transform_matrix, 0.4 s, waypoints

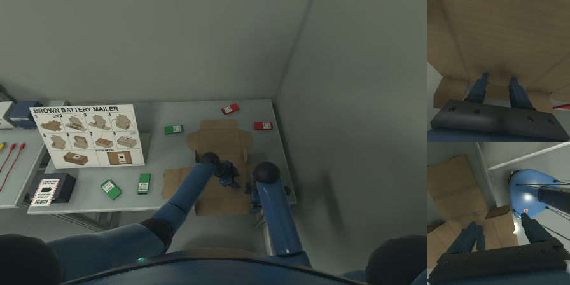R 355 -153 102, -1 2 -100, -100 5 1, 94. L 457 -102 24, 2 -53 -85, 100 3 0, 47. Base. Head 0 57. Camera 100 0 898, 54 0 -84, 0 -100 0
right matrix: -0.049 -0.999 -0.006 0.355 -0.999 0.049 0.019 -0.153 -0.019 0.007 -1.000 0.102; gripper: 0.094
left matrix: -0.025 1.000 0.016 0.457 0.848 0.029 -0.529 -0.102 -0.529 0.000 -0.849 0.024; gripper: 0.047
base: 0.000 0.000 0.000
head: 0.002 1.000

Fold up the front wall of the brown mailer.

right matrix: 0.030 -1.000 0.002 0.353 -1.000 -0.030 0.001 -0.157 -0.001 -0.002 -1.000 0.102
left matrix: -0.026 1.000 0.016 0.457 0.850 0.030 -0.526 -0.102 -0.526 0.000 -0.850 0.019
head: 0.003 1.000
